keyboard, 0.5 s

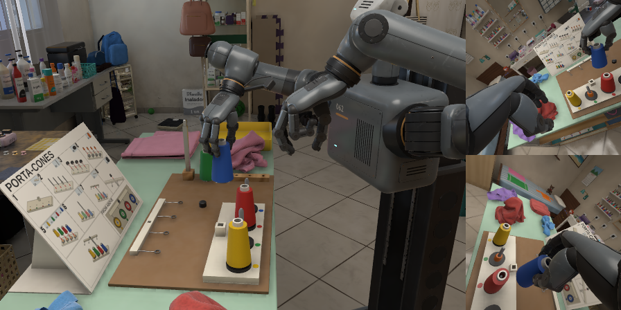R -39 377 990, -2 100 -2, -66 -3 -75, 35, tips 17 20 124, 26 72 125, 6 71 125, -14 43 56. L 124 282 750, 0 100 0, 100 0 8, 34, tips 17 -21 124, 26 -72 124, 6 -73 125, -13 -40 66. Camera 623, -1 37 93, 100 3 0

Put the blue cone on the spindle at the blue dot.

R> d57 f8 w62 q9 x15
